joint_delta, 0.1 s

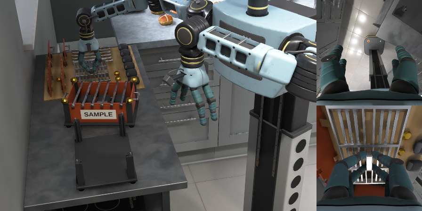R joints 73 98 -90 67 -82 75 -8, 300 -693 85, 0 -1 -100, -92 40 0, 8, tips 19 -12 130, 19 12 131, -19 12 131, -19 -13 130. L joints 111 40 -88 111 -69 98 -17, 397 108 296, 0 0 -100, 0 -100 0, 112, tips 19 66 131, 19 -66 131, -19 -66 131, -19 66 131. Torso joints 791. Base. Camera 1084 951 960, -48 -71 -51, -81 58 -4

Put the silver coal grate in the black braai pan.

R504506510506494512503492t500521488i500466477m500465476r500534478 L500502500502500500500500 B500500500
